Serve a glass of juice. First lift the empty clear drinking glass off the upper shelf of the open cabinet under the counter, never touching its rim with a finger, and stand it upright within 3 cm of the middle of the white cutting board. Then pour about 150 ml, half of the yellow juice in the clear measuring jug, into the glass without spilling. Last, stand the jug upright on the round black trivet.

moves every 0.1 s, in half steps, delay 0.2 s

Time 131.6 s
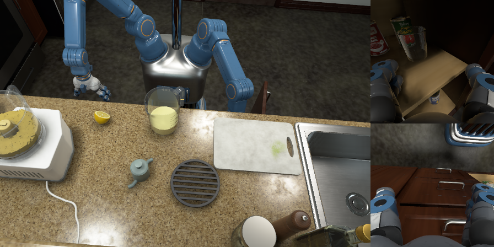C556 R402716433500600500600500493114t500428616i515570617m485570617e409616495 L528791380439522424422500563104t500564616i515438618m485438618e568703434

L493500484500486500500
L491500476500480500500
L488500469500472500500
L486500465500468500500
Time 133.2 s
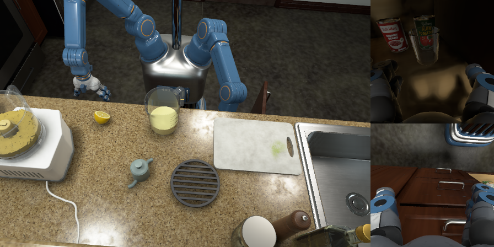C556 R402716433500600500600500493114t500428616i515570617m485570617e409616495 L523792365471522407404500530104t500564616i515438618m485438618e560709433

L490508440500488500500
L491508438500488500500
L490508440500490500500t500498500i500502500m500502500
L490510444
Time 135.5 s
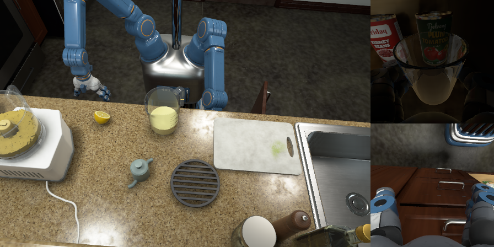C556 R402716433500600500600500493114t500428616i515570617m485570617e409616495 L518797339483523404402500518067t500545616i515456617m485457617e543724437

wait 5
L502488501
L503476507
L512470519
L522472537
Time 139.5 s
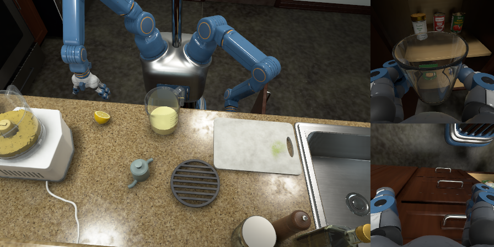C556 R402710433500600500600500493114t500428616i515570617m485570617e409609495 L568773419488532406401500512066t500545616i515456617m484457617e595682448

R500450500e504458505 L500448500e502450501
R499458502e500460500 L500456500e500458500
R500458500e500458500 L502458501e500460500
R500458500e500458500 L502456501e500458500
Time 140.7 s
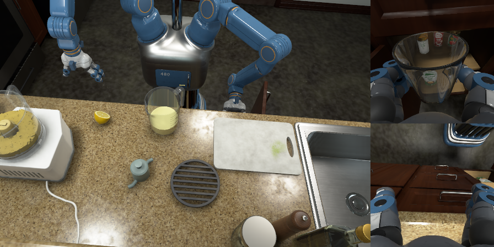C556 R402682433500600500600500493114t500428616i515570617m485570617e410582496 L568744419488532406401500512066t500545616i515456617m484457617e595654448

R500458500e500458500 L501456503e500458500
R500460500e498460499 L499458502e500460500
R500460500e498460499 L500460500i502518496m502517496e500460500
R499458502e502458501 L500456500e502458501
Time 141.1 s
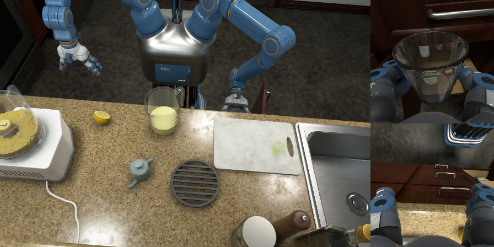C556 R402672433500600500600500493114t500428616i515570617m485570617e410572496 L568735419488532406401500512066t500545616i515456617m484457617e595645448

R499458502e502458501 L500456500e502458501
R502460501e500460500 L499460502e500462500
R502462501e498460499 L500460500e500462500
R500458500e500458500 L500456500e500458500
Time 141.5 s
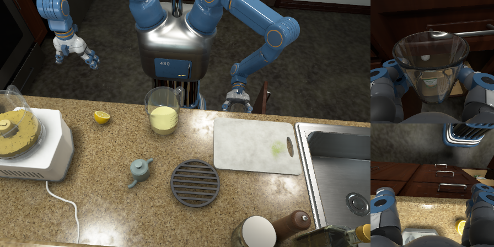C556 R402663433500600500600500493114t500428616i515570617m485570617e410564496 L568726419488532406401500512066t500545616i516456617m485457617e595636448

R499456502e500458500 L502456501e500458500
R499460502e500460500 L501460503e500460500
R499466502e497462498 L499464502e500466500
R500474500e496466495 L500472500e498474499
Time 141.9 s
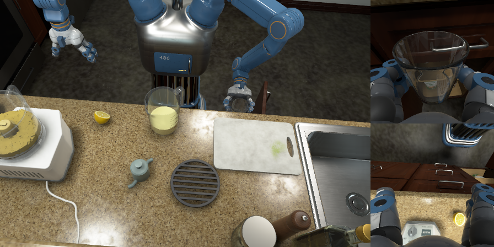C556 R402654433500600500600500493114t500428616i515570617m485570617e410555496 L569717419488532406401500512066t500545616i516456617m486457617e595627448

R500484500e498478496 L500482500
R502492501
hold
hold
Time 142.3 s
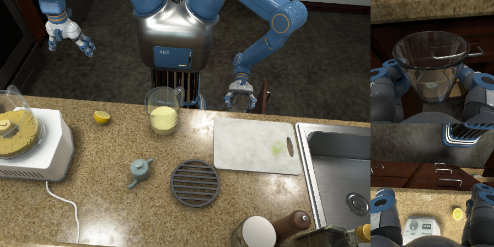C556 R402650433500600500600500493114t500428616i515570617m485570617e409550495 L568712419488532406401500512066t500545616i516456617m486457617e595623448

hold
hold
L500486500
L500474500
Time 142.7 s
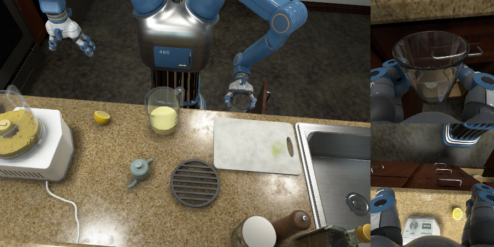C556 R402650433500600500600500493114t500428616i515570617m485570617e410550495 L568712419488532406401500512066t500545616i516456617m486457617e595623448

L499454497
L499436497
L500416496
L499404494i500518496m500518496
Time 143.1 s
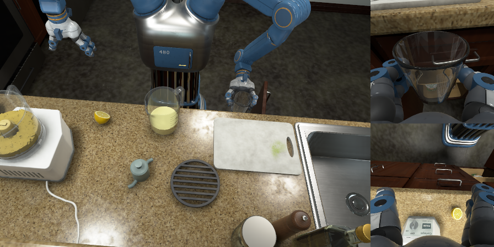C556 R402650433500600500600500493114t500428616i515570617m485570617e410550495 L568703419488533406401500512066t500545616i516456617m486457617e595614449

L499398494
L500398493e479388522
L500400488498498499500e473388528
L499406478498496499500
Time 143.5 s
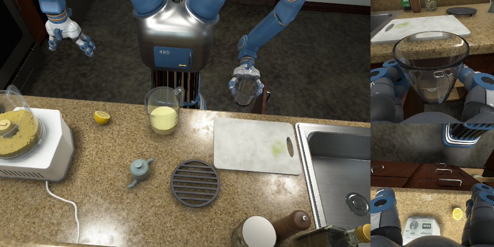C556 R403650433500600500600500493114t500428616i515570617m485570617e409550495 L568682417488533406401500512066t500545616i516456617m485457617e593591453

R499500502 L500430451497490501500
L502456421494484501500
L501482404494482501500
L501496400494480499500
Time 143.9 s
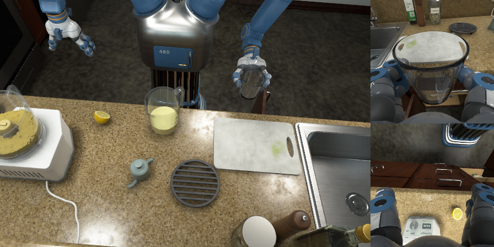C556 R402650433500600500600500493114t500428616i515570617m485570617e409550495 L569667407495531405400500505066t500545616i515456617m485457617e586574457

L503502401494478499500
L502502402496478500500
L502502402496478500500
L501504404496480500500
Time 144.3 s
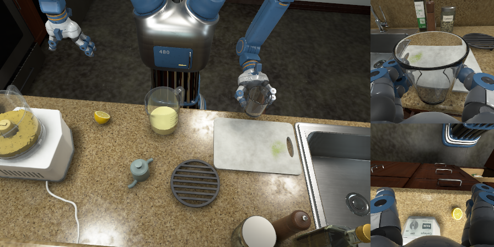C556 R402650433500600500600500493114t500428616i515570617m485570617e409550495 L569667385510527404401500490066t500545616i515456617m485457617e579578450

L501510418496482500500e466532464
L502516436496486500500
L502526454
L501534468
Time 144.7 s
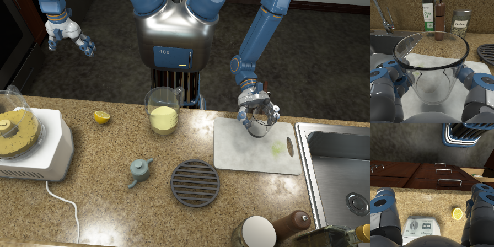C556 R402650433500600500600500493114t500428616i515570617m485570617e410550495 L570669367523524406403500477066t500545616i515456617m485457617e573584442

L503532480
L502522489
L500510496
hold
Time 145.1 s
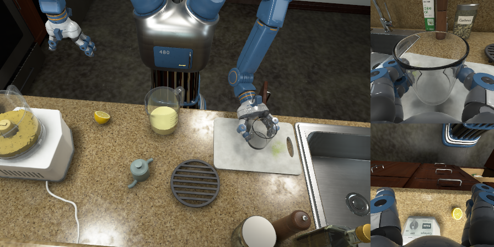C556 R402650433500600500600500493114t500428616i515570617m485570617e410550495 L570676361523524406403500476066t500545616i515456617m485457617e572591439

hold
hold
L499502502500498500500
L500506500
L500506500
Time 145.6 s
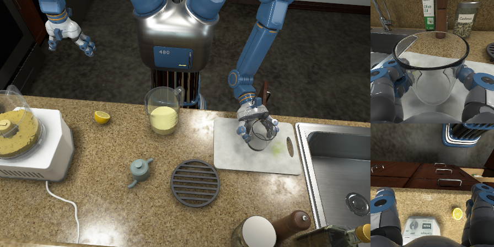C556 R402650433500600500600500493114t500428616i515570617m485570617e410550495 L570676361524524406403500475066t500545616i515456617m485457617e572592438

L502506501
L501508503
L499508502
L500498500500500500500
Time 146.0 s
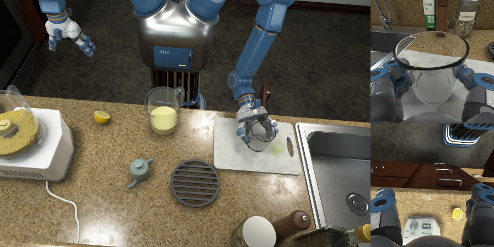C556 R402650433500600500600500493114t500428616i515570617m485570617e410550495 L570678361524523406403500475066t500545616i516456617m485457617e572594438

L499498502
hold
hold
hold
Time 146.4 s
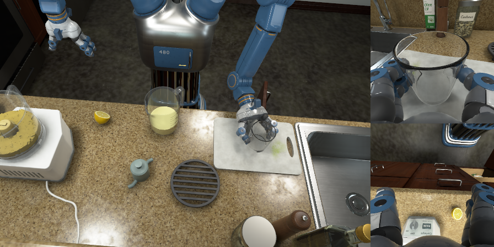C556 R402650433500600500600500493114t500428616i515570617m485570617e410550495 L570678361524523406403500475066t500545616i516456617m485457617e572594438

hold
Lt500482496i499515497m499514497
Lt500484498i499513499m499513498
Lt500501502i500497502m500496502
Lt500527498i500472498m500475500
Lt500540489i500461491m500458490
Lt500539485i500464488m500459485
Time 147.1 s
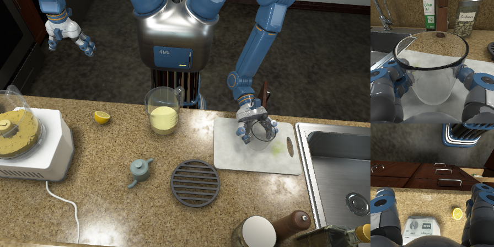C556 R402650433500600500600500493114t500428616i515570617m485570617e410550495 L570678361524523406403500475070t500547617i515453618m485455618e572594438

Li500474485m500476487
Lt500512491i500485489m500488491
Lt500507494m500493494
Lm500495495
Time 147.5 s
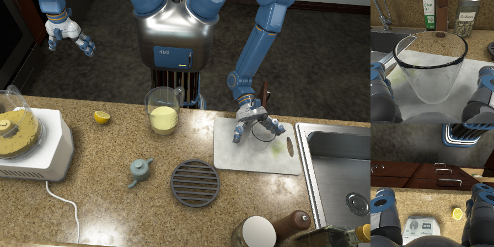C556 R402650433500600500600500493114t500428616i515570617m485570617e410550495 L570678361524523406403500475115t500586605i515415608m485415608e572594438

L501500503t500497503i500504503m500501500
L498498511t500490509i500510508m500508506
L494494525t500489509i500511508m500510507
L490490546t500495504i500507505
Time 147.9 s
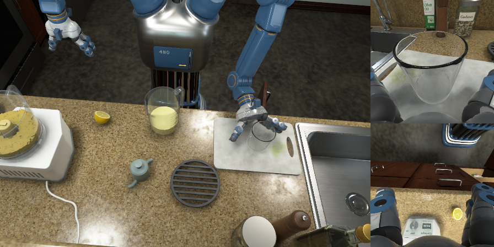C556 R402650433500600500600500493114t500428616i515570617m485570617e410550495 L570678361524523406403500475115t500589603i515411605m485412606e572593438

L483486565t500495504i500505504
L475484581503498499500t500499501i500500501m500503501
L468484589506494501500t500497502i500503502m500500499
L457490584514486504500m500499499
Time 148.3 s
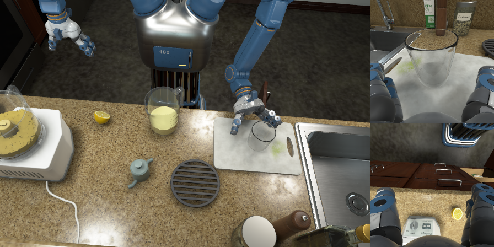C556 R402650433500600500600500493114t500428616i515570617m485570617e410550495 L567676373524524406403500475115t500581610i515420611m485423614e573589440

L448496576522478506500m500498498
L440500574524476508500
L435502575523476509500
L430502574521480511500
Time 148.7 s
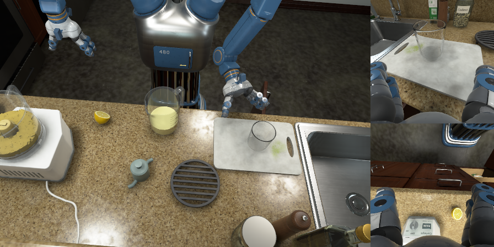C556 R402650433500600500600500493114t500428616i515570617m485570617e410550495 L557674390534536413407500464115t500578611i515423613m485425616e567583441

L428502575520482510500
L424500573516486508500
L420502568513488506500
L416502563508492505500
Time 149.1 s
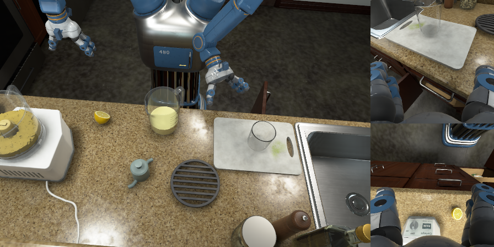C556 R402650433500600500600500493114t500428616i515570617m485570617e410550495 L542674407542551425413500451115t500578611i515423613m485426616e557581438

L412502558505494503500
L407500548
L402500536498500499500
L401500523493502496500e378512507
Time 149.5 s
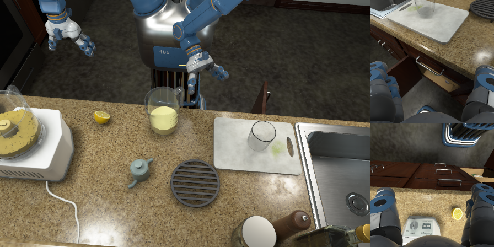C556 R402650433500600500600500493114t500428616i515570617m485570617e410550495 L524674420545556430416500446115t500578611i515423613m485426616e541585434

L399502508488504493500e359498526
L399500489483504489500e372506531
L403500475481504488500e388514536
L409500457479504489500e401520538
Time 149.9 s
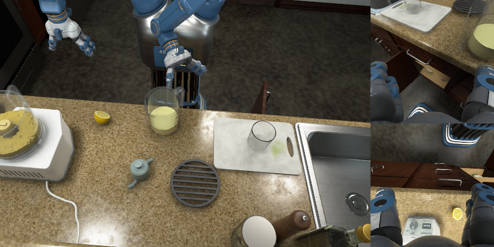C556 R402650433500600500600500493114t500428616i515570617m485570617e409550495 L502675423545549426414500448115t500578611i515423613m485425616e513588437

L413500446477502488500e408522542
L419500438477500488500e420534538
L425500435477500488500e442544525
L440500437480502487500m500497498
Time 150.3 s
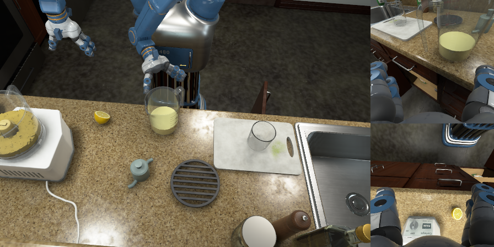C556 R402650433500600500600500493114t500428616i515570617m485570617e410550495 L482675413548532419414500449115t500578611i515423613m485425616e493593446

L454500445483500489500
L468500461490500494500
L481500477493502496500
L493498489
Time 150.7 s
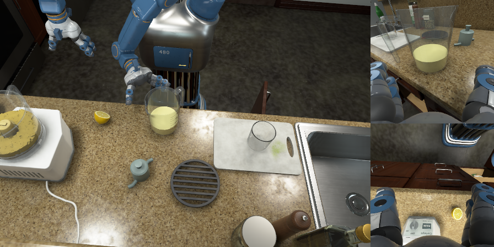C556 R402650433500600500600500493114t500428616i515570617m485570617e410550495 L470675400551516416415500448115t500578611i515423613m485425616e485603449

hold
hold
hold
Lm500498498
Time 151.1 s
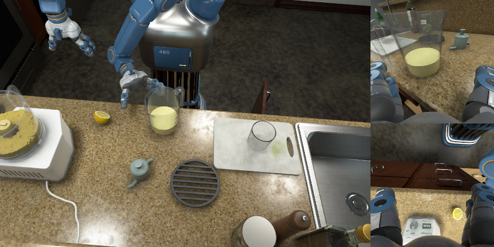C556 R402650433500600500600500493114t500428616i515570617m485570617e410550495 L468675398551514415414501449115t500578611i515423613m485425615e485604449

L503500499m500498498
L508502495497500501500m500498498
L515504488496500500500
L526506476495498497500
L534508467493498496500
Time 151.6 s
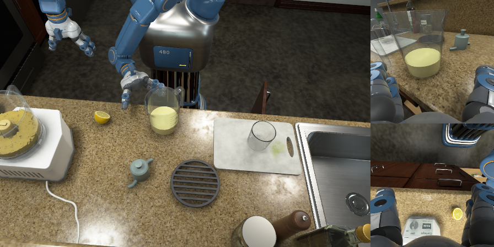C556 R402650433500600500600500493114t500428616i515570617m485570617e410550495 L470676397551513415414500449115t500578611i515423613m485426616e485605448

L536508468493500496500
L535506470
L532504471497500501500
L532504471
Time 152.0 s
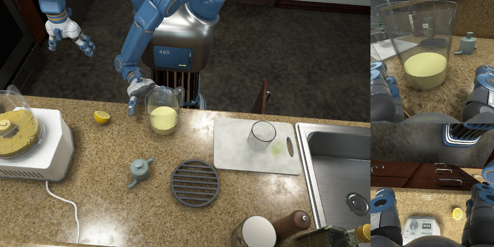C556 R402650433500600500600500493114t500428616i515570617m485570617e410550495 L477677390551508415414500448115t500578611i515423613m485426616e488607446

L530502474500500500500
L528502477
L522500483m500497497
L515500488
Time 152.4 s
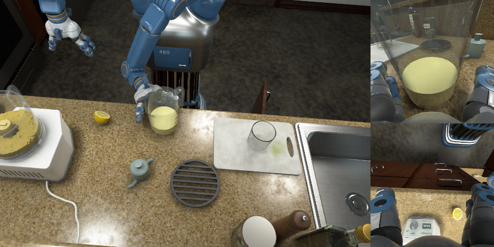C556 R402650433500600500600500493114t500428616i515570617m485570617e410550495 L484678384552507415415499448115t500578611i515423613m485426616e492607443

L508498495
hold
hold
Lt500497503i500503502m500507502
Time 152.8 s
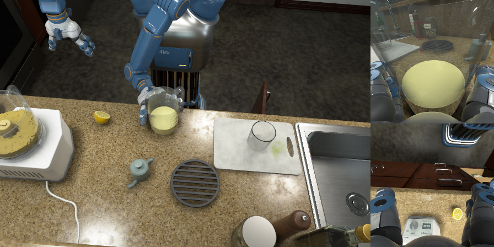C556 R402650433500600500600500493114t500428616i515570617m485570617e410550495 L486678382552507415414499448115t500578611i515423613m485426616e493606442

L500500500t500492504i500508504m500513501
Lt500488504i500511504m500515501
Lt500488503i500511503
Lt500489501i500511501m500506498
Lt500491501i500513501m500494499
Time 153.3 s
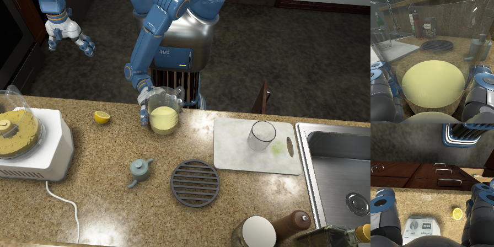C556 R402650433500600500600500493114t500428616i515570617m485570617e410550495 L486678382552507415414499448112t500570615i515430617m485439619e493607442

Lt500501500i500512500
Lt500492503i500504502m500508502
Lt500482503i500511503m500517501
Lt500474503i500515503m500522501
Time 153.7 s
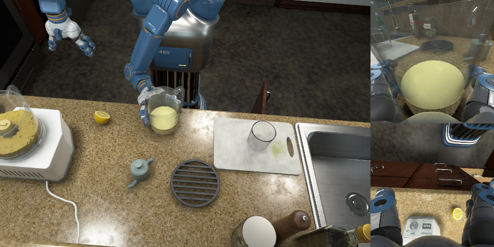C556 R402650433500600500600500493114t500428616i515570617m485570617e410550495 L486678382552507415414499448107t500566615i515439617m485435617e493607442

Li500517503
Li500518503m500519501
hold
hold
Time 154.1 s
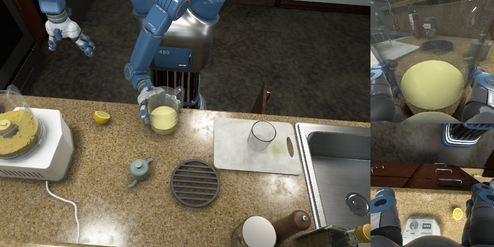C556 R402650433500600500600500493114t500428616i515570617m485570617e410550495 L486678382551507415414500448102t500563616i515438618m485440618e493607442

L502488501
L503474502
L509452501
L521434501
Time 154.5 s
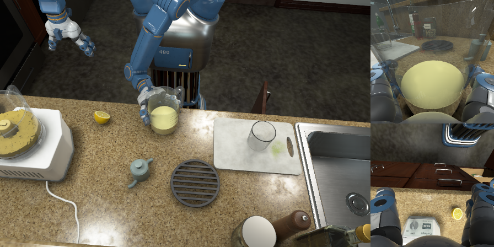C556 R402650433500600500600500493114t500428616i515570617m485570617e410550495 L486677382552507415414500448102t500563616i514438618m484440618e494604442

L547428501500502500500
L573434500
L588440498498504499500
L593446499i503518502m503519501
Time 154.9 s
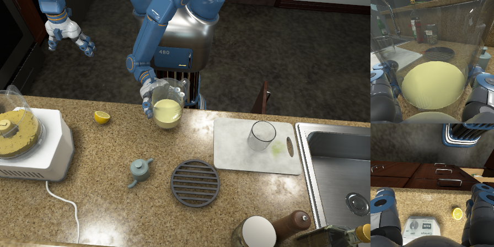C556 R402650433500600500600500493114t500428616i515570617m485570617e409550495 L493664382551508414414500449102t500563616i514438618m483440618e502589442

L594448500500502500500
L592450500500502500500
L594454500501502498500
L596456501502504497500
